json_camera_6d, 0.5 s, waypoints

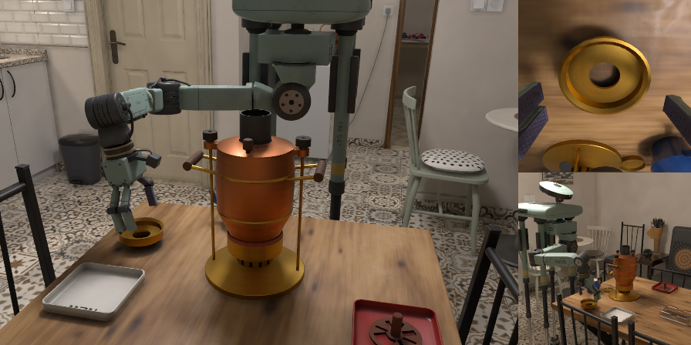R -264 100 1029, 21 93 30, 21 -34 91, 120. Base. Camera 522, 1 -94 -35
{"arm": {"position": [-0.264, 0.100, 1.029], "rotation": [-0.953, 0.130, 0.273, 0.215, -0.344, 0.914], "gripper": 0.120}, "base": [0.000, 0.000, 0.000]}

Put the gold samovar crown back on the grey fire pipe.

{"arm": {"position": [-0.264, 0.139, 1.044], "rotation": [-0.953, 0.129, 0.273, 0.215, -0.343, 0.914], "gripper": 0.120}, "base": [-0.001, 0.000, 0.000]}
